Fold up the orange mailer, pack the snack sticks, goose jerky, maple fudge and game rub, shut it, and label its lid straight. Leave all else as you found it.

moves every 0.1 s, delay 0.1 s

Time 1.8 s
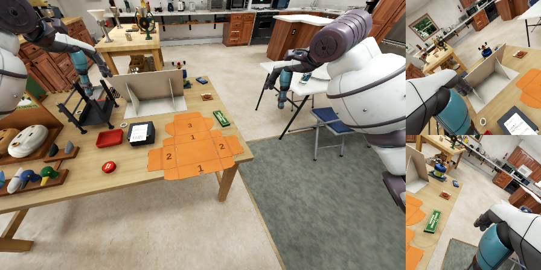C547 R576574378500600501498499600119t521486652i530630654m506630655e643585283 L403561374501600500502500400119t522514652i530370654m506370654e354574272 E499547

R500476500501500500500e498476496 L500476499501500500500e502476497
R500476499e498476496 L500476499e502476496
R500477499e498476495 L500477500e502476496
R500478499e497476495 L500478500e503475496
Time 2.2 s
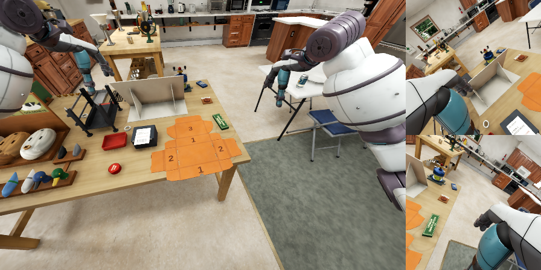C547 R576574382500600502498498600119t521486652i530630654m506630655e642586285 L403561378501600501502501400119t522514652i530370654m506370654e355575275 E499547

R500477500e497475495 L500477500e503475496
R500478500e497475494 L500477499e503475495
R500479500e496475494 L500478499e504476495
R500480500e495476493 L500480500e505476494
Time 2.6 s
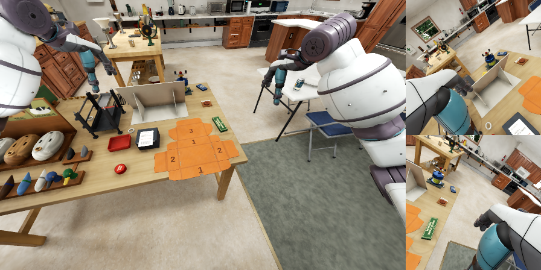C547 R576577388500600502498498600119t521486652i530630654m506630655e640587289 L403563384501600501502501400119t522514652i530370654m506370654e356576279 E499547

R500480500e495476492 L500480500e506476494
R500484500e494478490 L500485501e506477492
R500490500499500500500e494480488 L500490501499500500500e507479491
R500497500e494487491 L500497501e507487493
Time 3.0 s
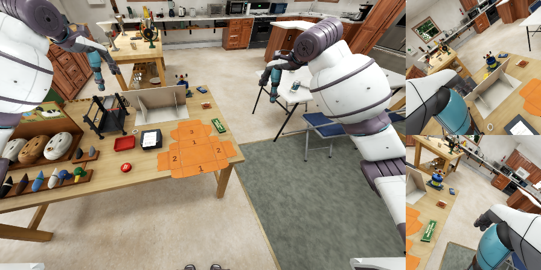C547 R576580397499600502498498600119t521486652i530630654m506630655e638588295 L403567393501600501502501400119t522514652i530370654m506370654e358578285 E499547

R500504501499500500500e495497495 L500504501499500500500
R500508501
L500501501
hold
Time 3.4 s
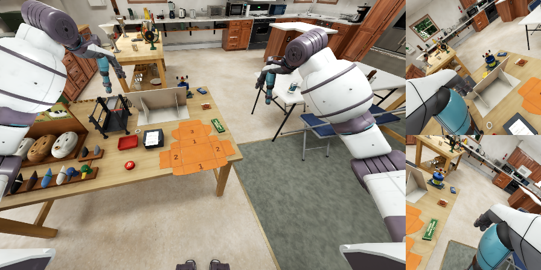C547 R576586401499600500498500600119t521486652i530630654m506630655e636592297 L403573398501600499502499400119t522514652i530370654m506370654e359581288 E499547

R500495499500500500500 L500496499
R500498498
Lt517512496i502489496m500484497
Li503492497m500480495
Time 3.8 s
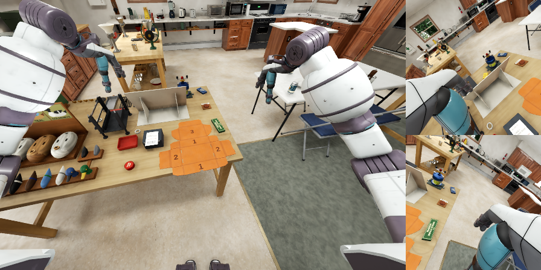C547 R576585401499600500498500600119t521486652i530630654m506630655e636591298 L402572398501600499502499400119t522514652i530370653m506369654e359581289 E499547

Lt517509496i503492497m500480494
Lt516503497i502492496m500482493
Lt514501498i501492496m500486494
Lt513501498i500492496m500489496
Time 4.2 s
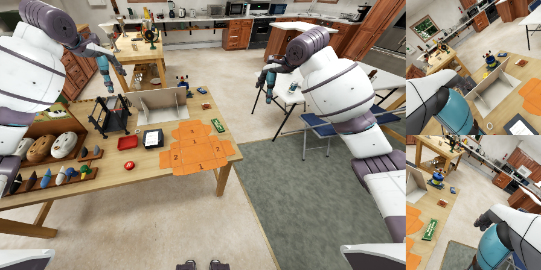C547 R576585401499600500498500600119t521486652i530630654m506630655e636591297 L402572398501600499502499400119t546525647i533360650m506342647e359581288 E499547

Lt514501497i500492496m500492497
Lt516500495i500492495m500493497
Lt517500495i501492495m500494497
Lt514499495i501492495
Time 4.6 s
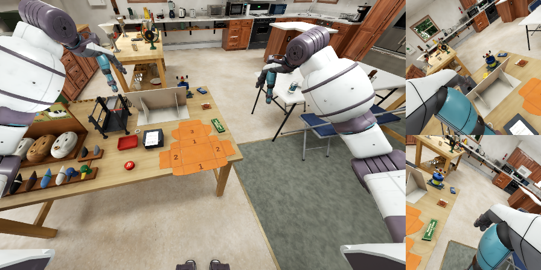C547 R576585401499600500498500600119t521486652i530630654m506630655e636591297 L402572398501600500502500400119t565525642i533353646m506331642e359581288 E499547

Lt511499496
Lt512498496i501492495
Lt509499497i501493495
Rt512494498i501508497m500509499 Lt509499496i500493494
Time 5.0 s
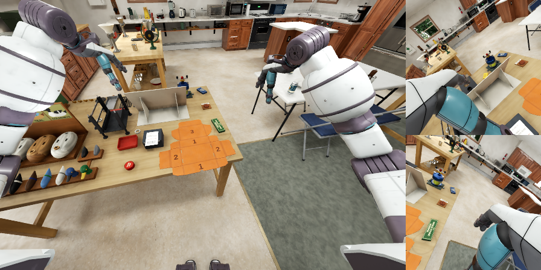C547 R576585401499600500498500600119t521486652i530630654m506630655e636591297 L402571398501600500502500400119t581524637i534344640m505328641e359581288 E499547

Rt517488495i502509496m500520494 Lt513498494i500494495
Rt515490496i503508496m500520494 Lt514497492
Rt510494497i502508496m500520492 Lt513497493
Rt508498499m500514495 Lt512497492
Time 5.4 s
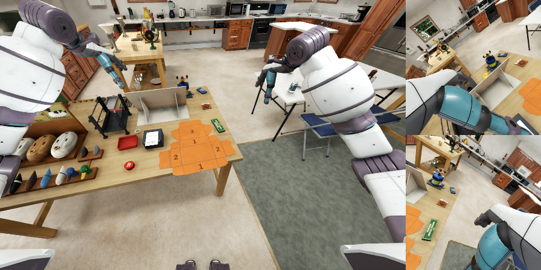C547 R576585401499600500498500600119t538476648i532635652m506650649e636591297 L402571398501600500502500400119t597522629i534337634m505328641e359581288 E499547

Rt511499498m500510496 Lt510498494
Rt513499498i501508496m500507498 Lt511498492
Rt514499497i501508496m500507498 Lt510497493
Rt512500498i501508496m500506498 Lt512496490
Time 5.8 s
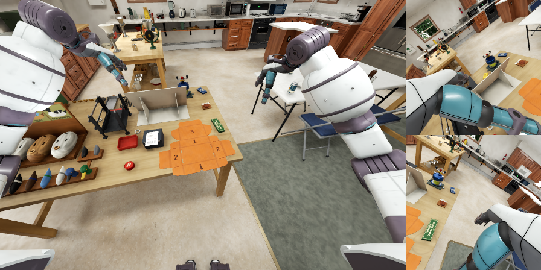C547 R576584401499600500498500600119t552474646i533640649m505664644e636591297 L402571398501600500502500400119t611518620i535337634m505328641e359581288 E499547

Rt514500496i501508495m501506497 Lt512496489
Rt515501496i500508496 Lt512496489
Rt515501495i500508495 Lt510496490
Rt513501495i500508495 Lt510495489
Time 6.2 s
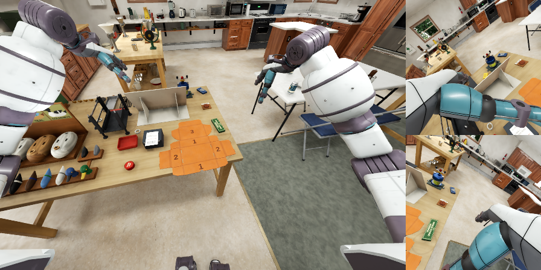C547 R576584401499600500498500600119t570475641i533648645m506671641e636591297 L402571398501600500502500400119t626513607i535337634m505328641e359581288 E499547

Rt514501494i501510493 Lt510495487
Rt512501495i501511492 Lt510494487 B500499501
Rt510502495i501509493 Lt509494488 B500495505
Rt512502494 Lt507495489 B501488512
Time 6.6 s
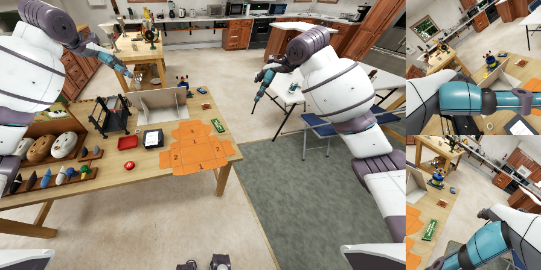C547 R576584401499600500498500600119t587476634i534661636m506672641e637591298 L402571398501600500502500400119t638506591i535337634m505328641e360581288 E499547

Rt511502494 Lt507494486 B501480519
Rt510502495 Lt507494486 B502473525
Rt512503492 Lt506494487 B502468530
Rt512503492 Lt505495490 B502465534
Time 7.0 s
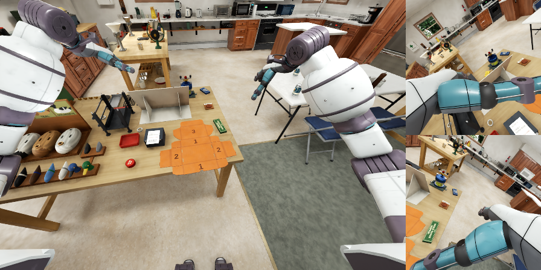C547 R576584401500600500498500600119t600479627i535664634m506672641e638591299 L403571398501600500502500400119t648499574i535337634m505328641e361581287 E499547

Rt512503491 Lt505494488 B502464535
Rt510503492 Lt504494487 B502465534
Rt511504490 Lt503495490 B502467532
Rt510504491 B502471529
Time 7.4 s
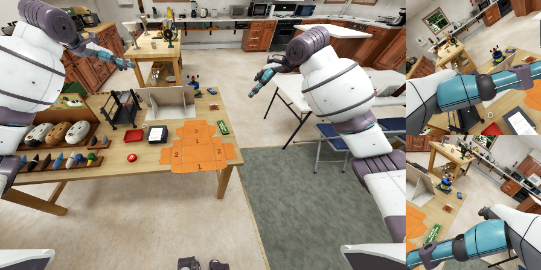C547 R576584401499600500498500600119t615483616i535664634m506672641e637591299 L402571398501600500502500400119t653491559i535337634m505328641e360581287 E499547

Rt508503492 B502476524
Rt507503493 B501483517
Rt507503493 B501490510
Rt507503493
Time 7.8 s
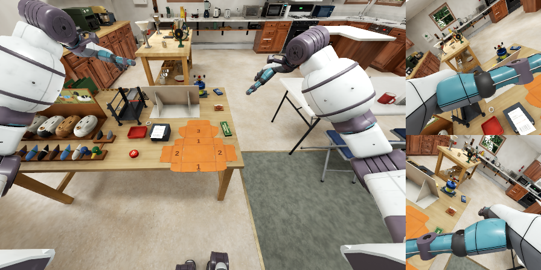C547 R576585401499600500498500600119t626487605i535664634m506672641e636591298 L402571398501600500502500400119t654489556i535337634m505328641e359581288 E499547

Rt508504491
Rt510506487
Rt511507485 L500500500
Rt510507484
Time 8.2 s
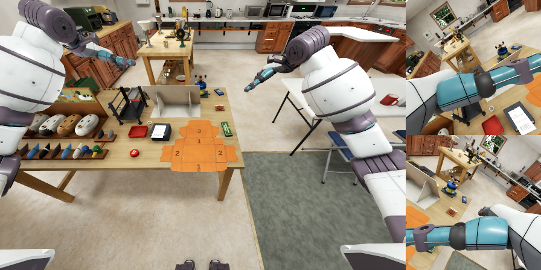C547 R576584401500600500498500600119t637493592i535664634m506672641e637591297 L402571398501600500502500400119t654489556i535337634m505328641e360581288 E499547

Rt508507485
Rt507506484
Rt506507486
Rt504505490
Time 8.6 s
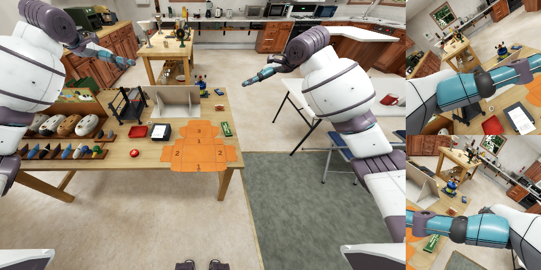C547 R576584401499600500498500600119t648502572i535664634m506672641e636591297 L403571398501600500502500400119t654489556i535337634m505328641e359581288 E499547

Rt503504492
Rt503504491
Rt503504491 E501505
Rt502503493 E503511
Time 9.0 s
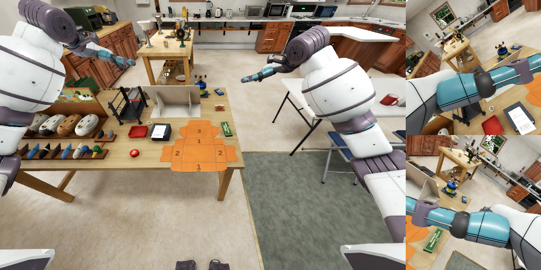C547 R576584401499600500498500600119t653508560i535664634m506672641e636591297 L403571398501600500502500400119t654489556i535337634m505328641e359581288 E499547

E503512
Rt500501499
hold
hold
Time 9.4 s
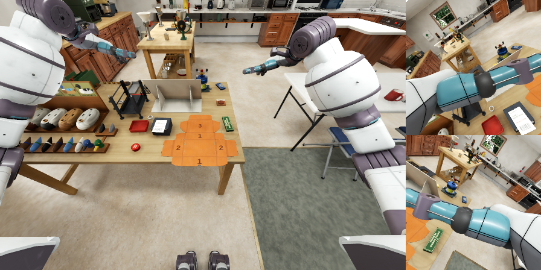C550 R578584401499600500499500600119t654511555i535664634m506672641e637590296 L404570400501600500501500400119t654489556i535337634m505328641e360580291 E500550

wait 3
R499502499 L501502499
R496512492501498500500 L505512493501502500500
R491525483502495501500 L511526486502504500500
R486539473504492501500 L517540477503507499500
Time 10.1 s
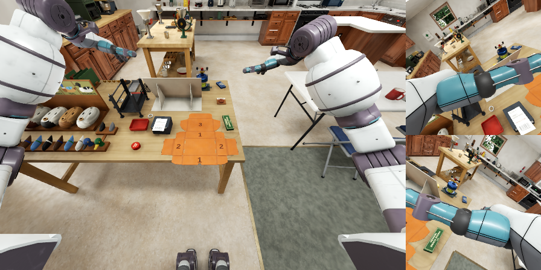C550 R577587399499600501497499600119t654511555i535664634m506672641e639593292 L406574398501600500499500400119t654489556i535337634m505328641e359583287 E500550

R483546467505491501500 L521547471504508499500
R482552463505490501500 L523553468505509499500
R481554462505489502500 L525556467505510499500
R480556462505489502500 L525558468504510498500
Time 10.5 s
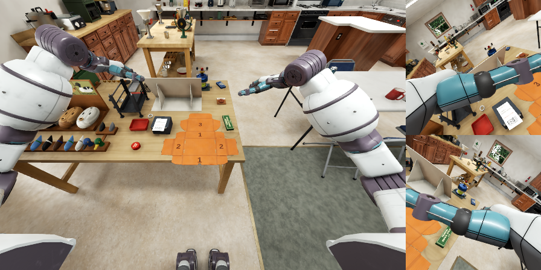C550 R570605386498600508485492598119t654511555i535664634m506672641e645603274 L414593387502600507488507401119t654489556i534337634m505328641e354593270 E500550

R480557462505489502500 L525558468504510498500
R480557462505489502500 L525559468504510498500
R480557462505489501500 L525559467504510499500
R480556462505489501500 L525558467504509499500
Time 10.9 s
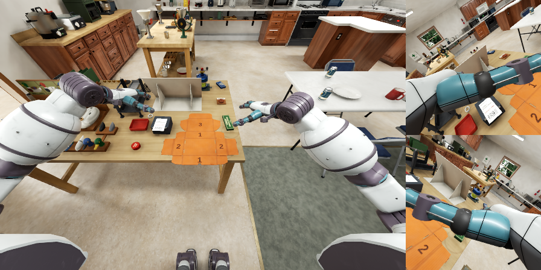C550 R562628371494599515470484594119t654511555i535664634m506672641e649610254 L425616374505599513474514404119t654489556i534337634m505328641e351600252 E500550

R480557462505489502500 L525558467504509498500
R481558464505489502500 L525558468504510498500
R483560468504490501500 L525559468504510499500
R487562479503492501500 L524560470505509499500
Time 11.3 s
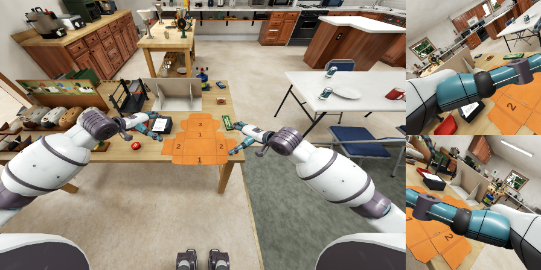C550 R554651357489597521456477587119t654511555i535664634m506672641e650614238 L435639361509598518462520410119t654489556i534337634m505328641e351606237 E500550

R492562491502495501500 L522561473504509499500
R496556501 L516563483503507499500
R499546506 L511561494502504499500
R500535508 L505556503
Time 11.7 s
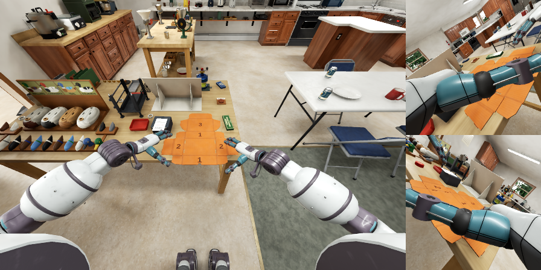C550 R550674354487597522451474583119t654511555i535664634m506672641e645621233 L443663352512597522453525416119t654489555i534337634m506328641e356614228 E500550

R500526506 L502547507500501500500
R500518503 L500535508
R500513501 L500526505
R500511500 L500517502
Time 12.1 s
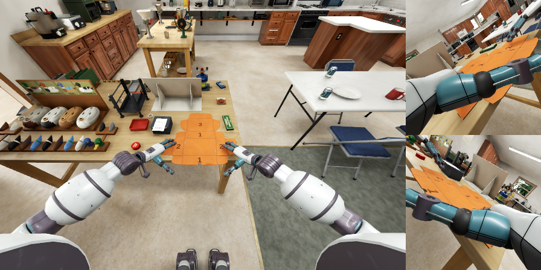C550 R550684355487597522451474583119t654511555i535664634m506672641e642623233 L444680354512597522452526416119t654489556i534337634m506328641e360619228 E500550

R500509500 L500513501
R500506500 L499511500
L499510500
L500506500
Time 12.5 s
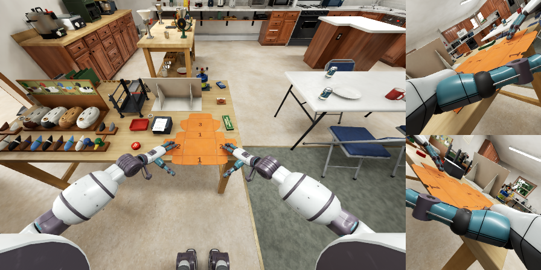C550 R550687356487597522451474583119t654511555i535664634m506672641e641624233 L444687355513597522452526416119t654489555i534337634m506328641e362621228 E500550

Rm499500500
Rm499501500
Rm498501500
Rm499500500
R501502500m500499500 L500502500
R501504500m501499500 L500504500
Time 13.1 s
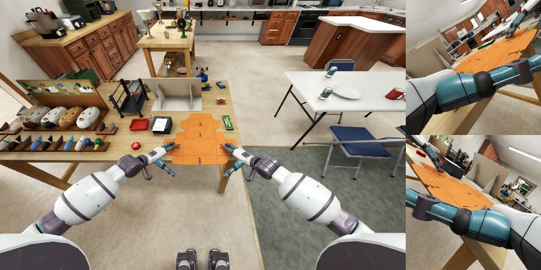C550 R550687356487597522451474583119t654511555i535664634m505673640e641624233 L444688355512597522452526416119t654489555i534337634m506328641e363621228 E500550

R500505499 L500505500
Rm501497502 L500503500
R500502500m502495504
R500502500m502493506 Lm501500500
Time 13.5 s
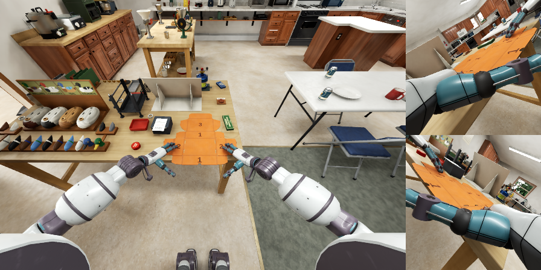C550 R551689356487596523452473583119t654511555i535664634m506674639e641625232 L444689355512597523452526416119t654489555i534337634m505328641e363622228 E500550

Rm502491508
Rm501490508 Lm502500501
Rm501488508 L500503500
L500505501m501501502
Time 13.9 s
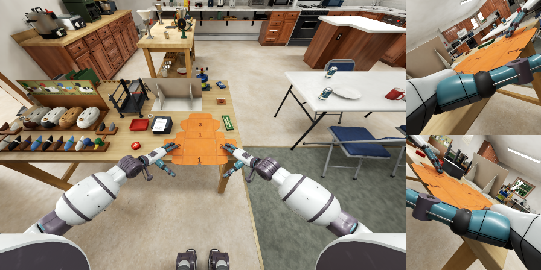C550 R551688356486596524452472583119t654511555i535664634m506673641e641625232 L444689355513597523452526416119t654489555i534337634m507327641e363622228 E500550

Rm500492505 L500505501m500503502
Rm500494503 Lm498505502
Rm500496501 Lm497503501
Rm501497501 Lm496505502
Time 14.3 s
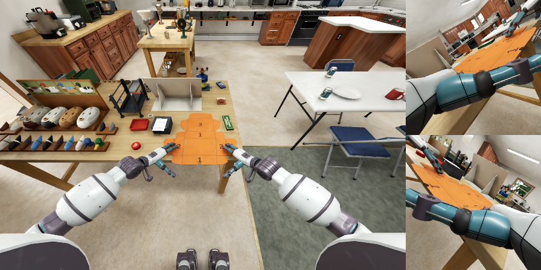C550 R551688356486596524452472583119t654511555i535664634m506672641e641625232 L444690355513596524452527416119t654489555i534337634m507326639e363622228 E500550

Rm501496502 Lm496507504
R501502497m501494504 L500502497m497509506
R502503492m501493506 L501504492m498510508
R504503484m500491507 L503505484m501510509
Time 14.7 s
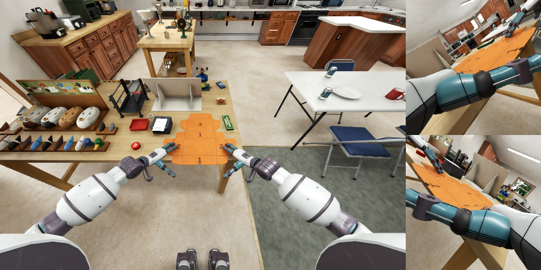C550 R551689355486596524452473583119t654511555i535664634m507674639e641625231 L444690354513596524452527417119t654489555i534336634m504327639e363622227 E500550

R506503476m499490509 L506505476m503510509
R508503471m499488509 L508504470m507513510
R508503468m499486510 L508504468m509515510
R507503472m500485509 L507504472m510512507
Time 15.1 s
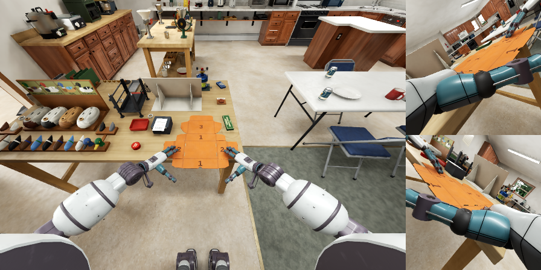C550 R553689346486596524452472583119t654511555i535664634m505674640e645621222 L447690346513596525452528417119t654489555i534336634m505326641e364623218 E500550

R505503478m501487508 L506505478m508508505
R503500487m503490506 L504502486m505505502
R501494494m505492504 L502495494m500504502
R501484500497499499500m507494503 L504486497m496503501
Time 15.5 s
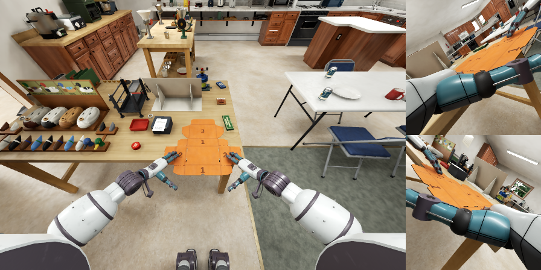C550 R555688338486596524452472583119t654511555i535664634m505670643e647619216 L449690338513596525453528416119t654489555i534336634m511327640e365623212 E500550

R501472505498498499500m506498500 L508478496499500501500m491504501
R507471517500495499500m501505496e518479525 L518481490502498501500m493500500
R513483532501489500500m497507496e516480535 L529493481504496501500m499498499
R520495544502486500500m495505498e512482542 L537503477505496501500
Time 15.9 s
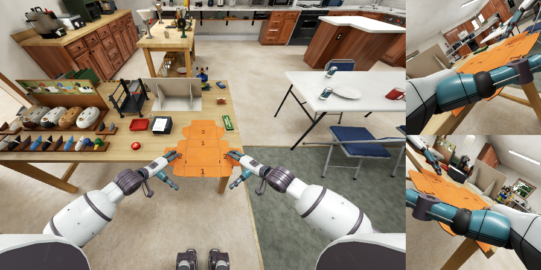C550 R557678342486596523448473581119t654511555i535664634m510668642e653612225 L454683335512596526454528416119t654489555i534336634m503330642e370627206 E500550

R521498548503486501500e508485542 L536504479506496501500
R520500546503487501500e506485542 L533505481505496501500m501499500
R518502543503487501500e505485542 L531507479504496500500
R518500543503487501500e499490539 L530506479504497500500
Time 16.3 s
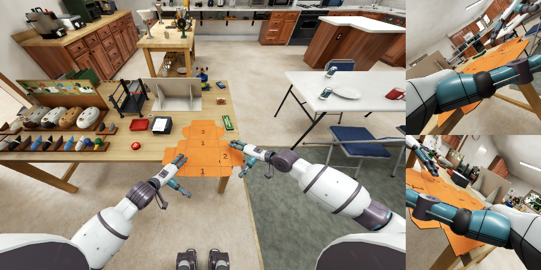C550 R564678360481595523433470568119t654511555i535664634m506672641e655606242 L467685327509594533459534415119t654489555i534336634m505328641e389638191 E500550

R518501542503487501500 L529507478503498500500
R516503546503487502500 L530507477503499500500
R512509553502486503500 L531511474501499500500
R507513558501486505500 L530512473
